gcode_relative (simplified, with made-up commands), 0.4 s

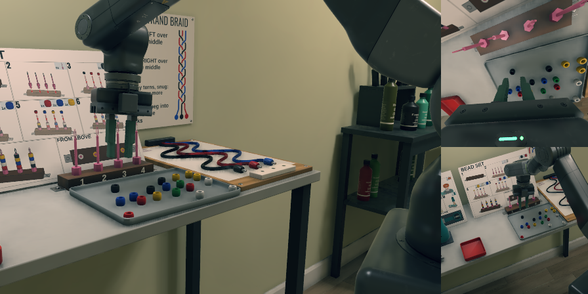R 669 -60 83, -6 15 -99, -48 -87 -11, 25. Camera 96 579 272, 47 -86 -20, -88 -48 3

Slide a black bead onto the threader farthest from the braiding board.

G91 G1 X-0.8 Y14.7 Z-36.6 A-7.5 B-3.0 C11.4 S24.7
